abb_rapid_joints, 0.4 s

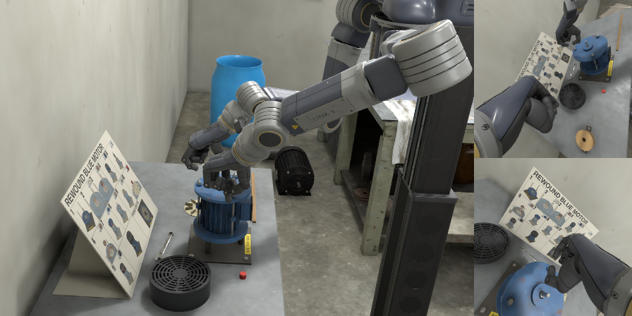R joints -23 17 -17 89 -19 -75 39, 482 20 243, 3 0 -100, 100 3 3, 9, tips 17 30 106, 18 64 108, 6 43 74, -10 40 66, -21 39 59. L joints 80 99 -123 106 123 -24 -47, 409 294 324, 0 0 -100, -71 71 -1, 0, tips 21 -44 80, 17 -48 125, 6 -44 74, -10 -40 66, -22 -39 59. Torso joints 820. Base. Camera 406 1308 898, -1 -90 -43, -100 -2 5
T_ROB_R: MoveAbsJ [-23.2,17.3,-17.3,89.0,-19.4,-75.2,39.5], vmax, fine, tool0;
T_ROB_R: g_MoveTo 9.0;
T_ROB_R: Set_thumb [16.9,29.8,106.0];
T_ROB_R: Set_index [18.2,64.0,108.1];
T_ROB_R: Set_middle [6.4,43.4,74.2];
T_ROB_R: Set_ring [-9.9,40.0,65.8];
T_ROB_R: Set_little [-21.2,39.5,58.9];
T_ROB_L: MoveAbsJ [79.7,99.3,-122.8,106.3,122.8,-24.1,-47.5], vmax, fine, tool0;
T_ROB_L: g_MoveTo 0.0;
T_ROB_L: Set_thumb [21.3,-44.3,80.4];
T_ROB_L: Set_index [17.5,-48.1,124.7];
T_ROB_L: Set_middle [6.3,-43.9,74.4];
T_ROB_L: Set_ring [-9.8,-40.3,66.5];
T_ROB_L: Set_little [-21.8,-38.7,59.3];
Set_torso [819.9];
Set_base [0.0,0.0,0.0];

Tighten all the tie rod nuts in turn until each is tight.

T_ROB_R: MoveAbsJ [-18.4,14.2,-18.3,94.1,-1.2,-69.9,9.0], vmax, fine, tool0;
T_ROB_R: g_MoveTo 8.9;
T_ROB_R: Set_thumb [16.2,30.0,106.5];
T_ROB_R: Set_index [18.4,63.9,108.1];
T_ROB_R: Set_middle [6.4,43.5,74.3];
T_ROB_R: Set_ring [-9.9,39.9,65.9];
T_ROB_R: Set_little [-20.9,39.5,58.9];
T_ROB_L: Set_thumb [21.3,-44.2,80.6];
T_ROB_L: Set_index [17.5,-48.3,124.9];
T_ROB_L: Set_middle [6.2,-43.6,74.6];
T_ROB_L: Set_ring [-9.9,-40.0,67.0];
T_ROB_L: Set_little [-21.8,-38.7,60.0];
Set_base [0.0,0.1,0.0];
